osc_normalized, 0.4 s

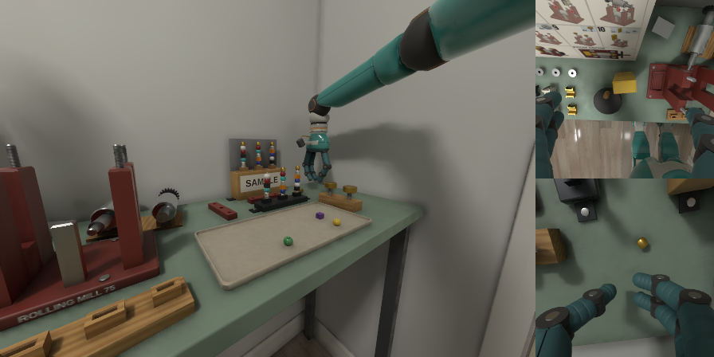R 581 -538 836, -1 0 -100, 100 -10 -1, 17, tips 0 -18 145, 12 16 146, -12 16 147. L 509 225 1079, 0 0 -100, 0 -100 0, 126, tips 0 75 145, 12 -74 147, -12 -74 147. Base. Head -34 10. Camera 170 -52 944, 81 -55 -18, -56 -83 0

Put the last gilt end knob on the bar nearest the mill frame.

[0.027, 0.039, -0.008, -0.001, -0.001, 0.426, 0.73, 0.000, 0.000, 0.000, 0.000, 0.000, 0.000, 0.000, 0.000, 0.000, 0.000, 0.000, 0.000, 0.000, 0.000, 0.000, -1.00, 0.000, 0.000, 0.000, 0.000, 0.000, 0.000, 0.000, 0.000, 0.000, 0.000, 0.000, 0.000, 0.000, 0.000]
